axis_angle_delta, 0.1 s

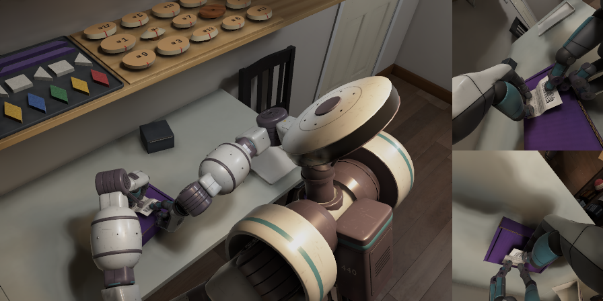R 589 95 896, 94 11 -34, -35 18 -92, 0, tips 21 47 153, 25 63 155, 9 55 83. L 678 106 889, 17 2 -99, -33 94 -4, 18, tips 21 -39 153, 30 -77 155, 6 -77 155. Base. Camera -151 662 2087, 45 -56 -69, -73 -67 7

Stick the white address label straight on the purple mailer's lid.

right position: 0.4 0.0 0.1; rotation: 0.35 0.92 0.19 0.1; gripper: 0.0; thumb: 0.0 0.1 0.0; index: 0.0 -0.1 0.0; middle: 0.0 0.0 0.0
left position: 0.0 0.0 -1.2; rotation: -0.11 0.88 -0.45 0.1; gripper: 1.8; thumb: 0.0 0.0 -0.1; index: 0.0 0.0 0.0
base: 0.0 0.0 0.0
